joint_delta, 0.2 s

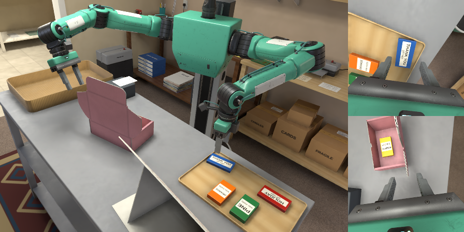R joints 106 32 -107 53 -50 82 -71, 764 -255 1039, 2 44 -90, 100 -3 0, 50. L joints 110 48 -121 88 104 -76 122, 642 350 915, 0 2 -100, -100 6 0, 67. Torso joints 562. Base. Camera 1412 532 1528, -75 -38 -55, -49 87 6

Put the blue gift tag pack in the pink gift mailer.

R500499500499500500500500 L486500499493493511495500 B500500500
